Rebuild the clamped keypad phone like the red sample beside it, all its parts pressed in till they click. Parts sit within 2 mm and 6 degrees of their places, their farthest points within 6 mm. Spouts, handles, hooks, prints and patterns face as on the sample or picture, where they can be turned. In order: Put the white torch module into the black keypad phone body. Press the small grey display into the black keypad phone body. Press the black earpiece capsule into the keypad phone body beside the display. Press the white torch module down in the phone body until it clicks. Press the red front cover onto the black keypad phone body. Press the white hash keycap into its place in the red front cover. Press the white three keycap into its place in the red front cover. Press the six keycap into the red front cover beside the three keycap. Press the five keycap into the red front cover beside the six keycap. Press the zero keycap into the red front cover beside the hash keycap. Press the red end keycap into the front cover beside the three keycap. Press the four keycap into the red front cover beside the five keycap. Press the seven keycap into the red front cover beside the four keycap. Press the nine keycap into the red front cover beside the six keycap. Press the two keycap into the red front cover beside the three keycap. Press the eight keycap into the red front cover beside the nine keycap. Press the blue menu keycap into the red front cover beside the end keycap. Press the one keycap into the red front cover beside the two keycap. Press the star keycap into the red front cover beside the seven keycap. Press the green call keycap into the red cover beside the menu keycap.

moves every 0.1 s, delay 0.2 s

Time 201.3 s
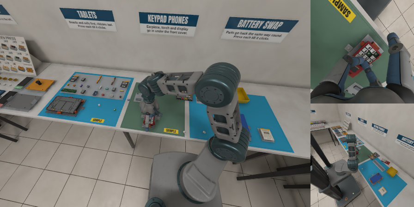C554 R488661342500600500401500514000t500494657i598500656m500508658r403500656e539559307

R500512500t500514491m500478485
Rt500517490m500475483
Rt500518489m500473481
Rt500519488m500471480
R500510500
R500505500
R500501500m500472480r499500500
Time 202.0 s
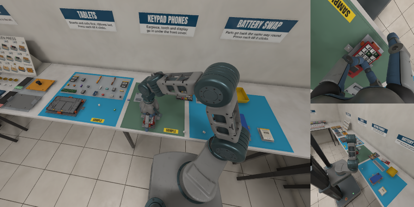C553 R488661342499600501401499514000t500493657i598500656m500508657r403500656e539559307

R500499500t500513492i507500496m500479486r493500496
Rt500502497i515500491m500493495r484500490
Rt500495500i519500488m500504500r476500483
Rt500494501i518500488m500505501r481500487
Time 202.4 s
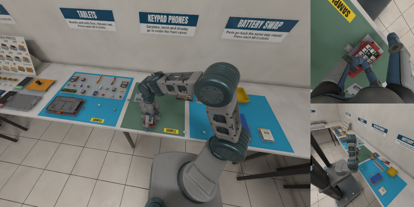C554 R488661342500600500401500514000t500493657i599500655m500508657r401500655e539559307

Ri514500489m500505501r487500491
R501500500
R501500500t500496501r498500498
R501498500t500496502
